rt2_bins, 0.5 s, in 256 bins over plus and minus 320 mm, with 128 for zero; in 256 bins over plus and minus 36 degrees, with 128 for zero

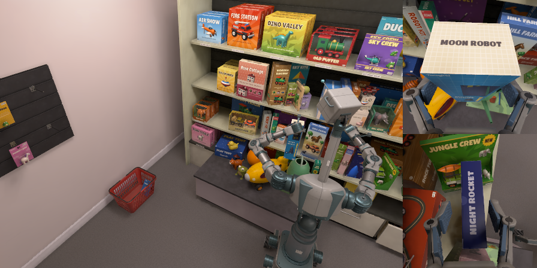R 709 -318 917, 4 -68 -74, -100 -6 0, 60. L 610 199 1042, 82 0 -57, 1 -100 1, 92. Base. Camera -1153 246 2153, 74 32 -59, 39 -92 0

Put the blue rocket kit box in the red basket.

0 127 121 121 128 128 128 96 128 128 128 128 128 128 26 128 128 128
